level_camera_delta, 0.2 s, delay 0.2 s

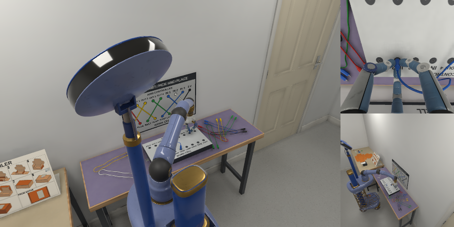R 88 1082 1328, 1 100 0, -100 1 6, 12, tips 0 -13 146, 13 7 147, -12 7 147. Base. Camera 1157, -3 57 82, 100 6 0

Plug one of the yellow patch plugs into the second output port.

R500471500500500500515t500492500i506504500m493504500
